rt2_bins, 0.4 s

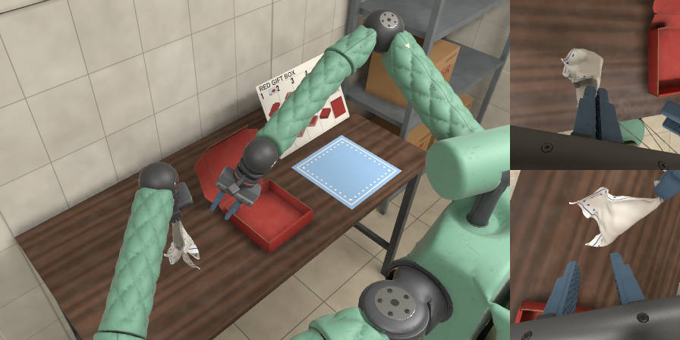R 605 246 274, 27 45 -85, 76 44 48, 36. L 658 360 293, 22 -24 -94, -32 -93 16, 2. Base. Camera -81 777 1214, 53 -51 -68, -70 -72 0

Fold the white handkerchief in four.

0 113 139 111 102 88 164 171 128 128 128 128 128 128 244 128 128 128
